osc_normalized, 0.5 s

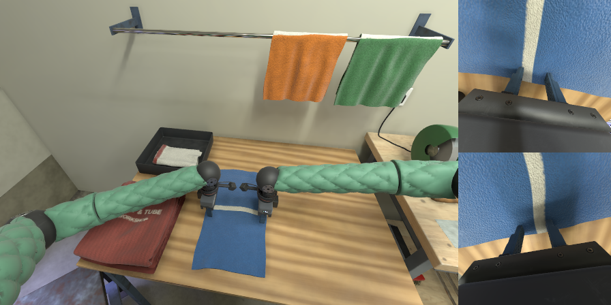R 606 -132 798, 0 0 -100, 99 -14 0, 45. L 634 73 797, 0 0 -100, -99 14 0, 44. Base. Head 0 41. Camera 148 -1 1532, 75 0 -66, 0 -100 0

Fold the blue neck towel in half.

[-0.002, 0.003, -0.027, 0.000, 0.000, 0.000, 0.23, -0.007, 0.004, -0.018, 0.000, 0.000, 0.000, 0.21, 0.000, 0.000, 0.000, 0.000, 0.000]
